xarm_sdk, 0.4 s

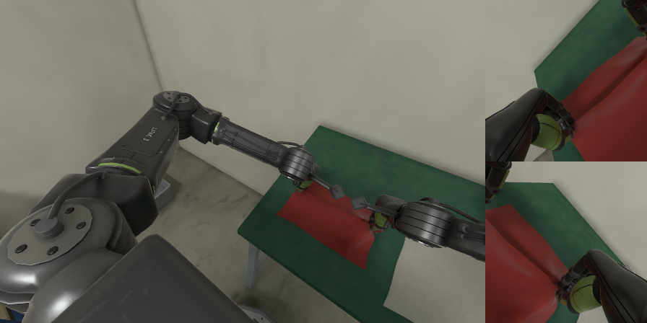R 515 -92 57, 3 -7 -100, 98 18 2, 0, tips 16 34 124, 21 49 125, 4 47 126, -12 47 122, -28 49 110. L 505 122 57, 1 7 -100, -100 9 0, 0, tips 16 -38 123, 21 -53 125, 4 -49 126, -13 -47 122, -28 -49 109. Base. Camera 89 48 580, 55 41 -73, 60 -80 0
right.set_servo_cartesian([515.3, -92.3, 57.2, 179.1, 4.0, 100.3])
right.set_gripper_position(0)
right.move_thumb(16.2, 33.7, 124.1)
right.move_index(20.7, 48.8, 125.2)
right.move_middle(4.3, 47.4, 126.2)
right.move_ring(-12.0, 47.1, 121.9)
right.move_little(-28.0, 49.0, 109.7)
left.set_servo_cartesian([505.4, 121.5, 57.4, -179.8, 3.9, -95.1])
left.set_gripper_position(0)
left.move_thumb(16.5, -37.8, 123.2)
left.move_index(21.3, -52.7, 125.3)
left.move_middle(4.2, -49.0, 126.1)
left.move_ring(-12.6, -47.4, 121.6)
left.move_little(-28.0, -49.5, 109.4)
base.move(0.0, 0.0, 0.0)

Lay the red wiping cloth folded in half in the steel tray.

right.set_servo_cartesian([511.2, -94.0, 127.7, 178.0, 3.5, 99.5])
right.move_thumb(16.1, 41.9, 121.9)
right.move_index(20.3, 42.9, 123.2)
right.move_middle(4.5, 44.1, 124.5)
right.move_ring(-12.0, 47.0, 121.9)
right.move_little(-27.9, 49.0, 109.7)
left.set_servo_cartesian([503.3, 119.6, 124.5, -178.7, 3.3, -95.0])
left.move_thumb(16.1, -42.8, 122.0)
left.move_index(20.6, -48.3, 123.8)
left.move_middle(4.2, -45.5, 124.3)
left.move_little(-27.9, -49.4, 109.4)
base.move(-0.1, 0.1, 0.0)
